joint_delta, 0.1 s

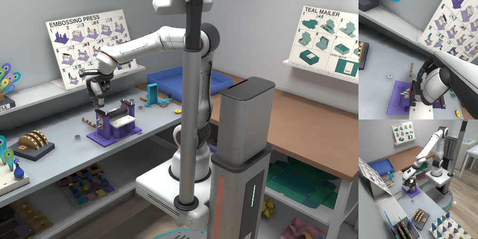R joints -14 -10 124 -42 43 39, 553 76 157, 0 0 -100, 96 -28 0, 8, tips 24 45 154, 25 86 157, 9 64 89, -14 61 79, -31 60 72. Torso joints 401. Base. Camera -752 971 889, 60 -66 -46, -73 -68 2

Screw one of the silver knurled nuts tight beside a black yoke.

R507494509511494482492t501509497i501491496m500500500r500500500l500500500 B500500500
